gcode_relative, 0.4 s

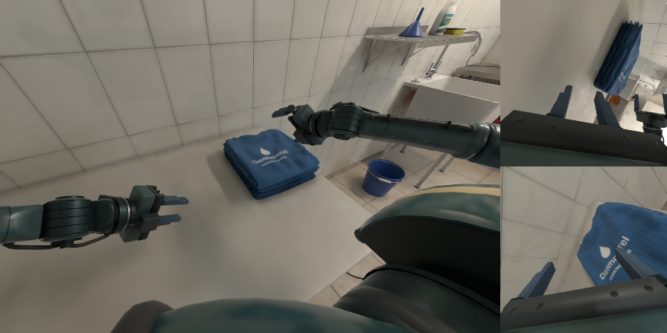R 510 -392 1023, 88 1 -47, -38 -57 -73, 110. L 442 -10 914, 26 -72 -64, 21 -61 77, 41. Base. Head -28 40. Camera 104 -40 1298, 68 -36 -64, -47 -88 0

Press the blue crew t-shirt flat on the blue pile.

T1 G91 G1 X-4.5 Y-17.3 Z7.8 A-9.9 B5.4 C7.6 S109.8
